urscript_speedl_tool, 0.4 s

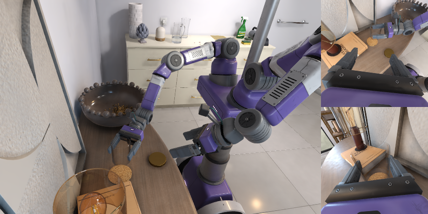R -121 606 560, -36 17 -92, -93 0 36, 78. L 98 447 462, -70 64 32, 49 9 87, 94. Camera 725, 4 56 83, 100 -7 0

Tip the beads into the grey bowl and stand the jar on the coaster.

speedl(in_tool([-0.040, -0.004, 0.036, 0.00, 0.00, 0.00]), a=5) # right
rq_move(70) # right
speedl(in_tool([0.000, 0.000, 0.000, 0.00, 0.00, 0.00]), a=5) # left
rq_move(1) # left
